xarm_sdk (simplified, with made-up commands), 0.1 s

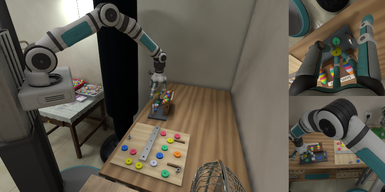R 701 80 104, 0 0 -100, 77 -64 0, 23, tips 0 -19 145, 95 -31 143, 11 16 145, -12 17 145, -90 -29 145. Camera 169 -811 612, 38 80 -46, 90 -43 1
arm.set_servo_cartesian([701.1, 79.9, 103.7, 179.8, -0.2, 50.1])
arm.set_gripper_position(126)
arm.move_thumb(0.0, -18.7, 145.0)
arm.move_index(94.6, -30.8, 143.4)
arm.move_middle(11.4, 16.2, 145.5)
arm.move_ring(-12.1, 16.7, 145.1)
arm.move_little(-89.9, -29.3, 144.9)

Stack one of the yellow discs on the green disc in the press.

arm.set_servo_cartesian([700.5, 79.2, 79.7, 179.7, -0.3, 50.1])
arm.set_gripper_position(47)
arm.move_thumb(0.0, -15.7, 144.0)
arm.move_index(99.7, -32.7, 139.5)
arm.move_middle(9.4, 13.2, 143.5)
arm.move_ring(-10.1, 14.8, 144.1)
arm.move_little(-90.0, -29.1, 145.1)
